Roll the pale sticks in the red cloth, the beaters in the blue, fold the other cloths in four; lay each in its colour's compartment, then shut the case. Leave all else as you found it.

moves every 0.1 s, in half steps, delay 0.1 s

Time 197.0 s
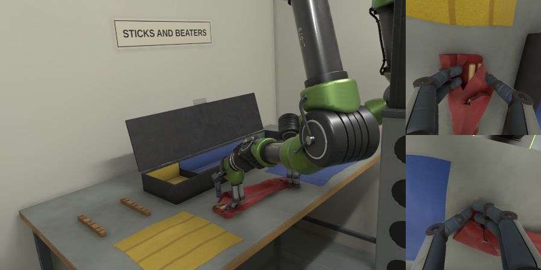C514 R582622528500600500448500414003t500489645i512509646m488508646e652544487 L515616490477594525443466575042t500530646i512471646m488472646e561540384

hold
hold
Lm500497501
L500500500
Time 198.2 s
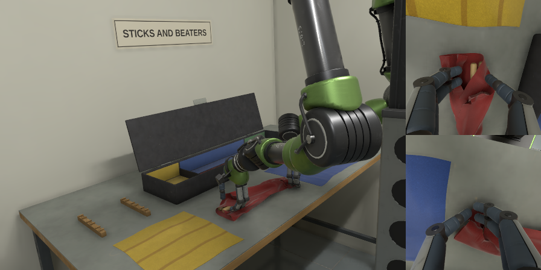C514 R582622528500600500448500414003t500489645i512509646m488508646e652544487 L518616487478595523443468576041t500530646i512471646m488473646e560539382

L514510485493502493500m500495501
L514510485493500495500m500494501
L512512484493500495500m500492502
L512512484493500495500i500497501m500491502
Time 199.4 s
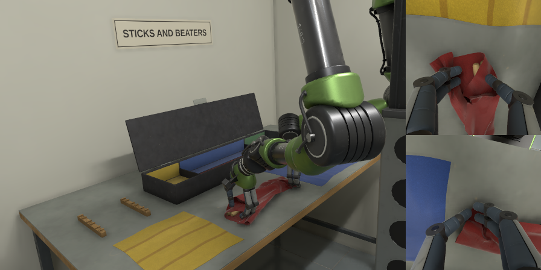C514 R582622528500600500448500414003t500489645i512509646m488508646e652544487 L524619480485597517442477578043t500530646i512471647m488470647e559538378

Lm500500499
hold
Lt500496500i500504500m500505500
L500496500499500499500t500488500i500512500m500512500
L500492500497500497500t500488500i500512500
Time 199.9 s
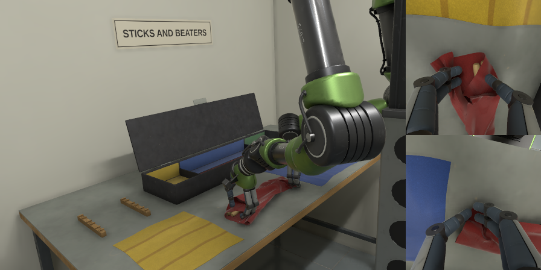C514 R582622528500600500448500414003t500489645i512509646m488508646e652544487 L524619480485597517442477578039t500528646i512472647m488473647e559537378

L499488501496500496500t500488500i500512500m500512500
L499484501493500495500t500494498i500504499m500504499
L497482500492500494500t500483493i500513495m500513495
L499482499489498491500t500497500i500503500m500503500
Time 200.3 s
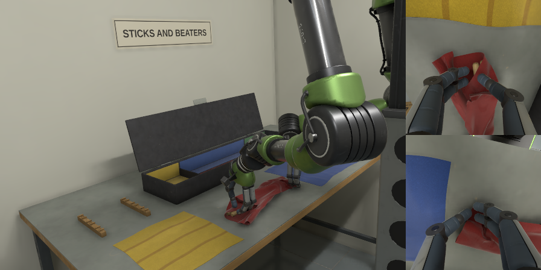C514 R582622528500600500448500414003t500489645i512509646m488508646e652544487 L524617480487598513441482579010t500513644i512486645m488486645e560538379

L499488496485496486500t500495499i500504499m500504499
L502494493481496482500t500490495i500509497m500509497
L504498489479494479500t500501501i500500501m500500501
L505500488476494479500t500496499i500504499m500504499
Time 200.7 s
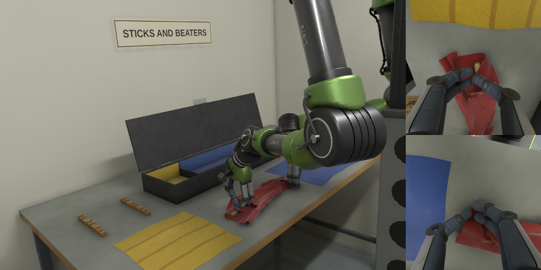C514 R582622528500600500448500414003t500489645i512509646m488508646e652544487 L524615479497600503438495578000t500504641i512493644m488493644e562539383

L505500488478494482500t500509505i500495503m500495503
L505500490484496485500i500496502m500496502
L503500495491498490500
hold
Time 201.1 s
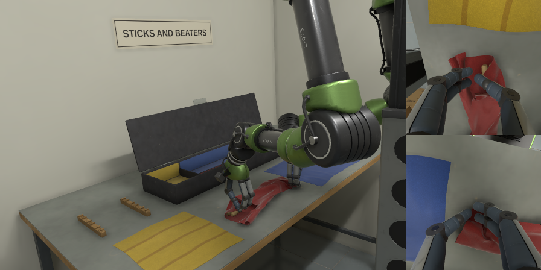C514 R582622528500600500448500414003t500489645i512509646m488508646e653544487 L525615477507600493436509576006t500512645i512489646m488489646e562541388

hold
hold
L501500501503496503500t500504500i500496500m500496500
L503500503505490506500t500513500i500487500m500487500
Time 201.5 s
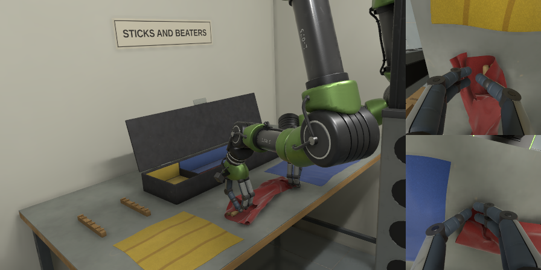C514 R582622528500600500448500414003t500489645i512509646m488508646e652544487 L525615477507599493436510576009t500513646i512488647m488488647e562541389

L504500504508482509500t500514500i500486500m500486500
L507498507511478512500
L507498507512474513500
L507500507512474513500
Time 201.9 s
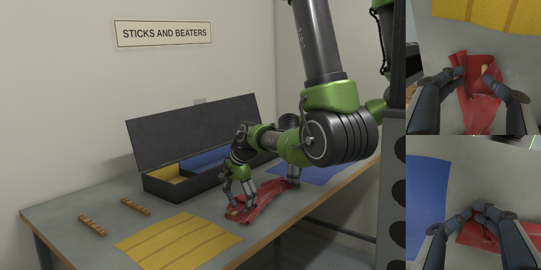C514 R582622528500600500448500414003t500489645i512509646m488508646e652544487 L525615478501600499427502568035t500527646i512475647m488475647e560541386

L505504506508480509500
L504508504
L501510501501496501500
L501512499
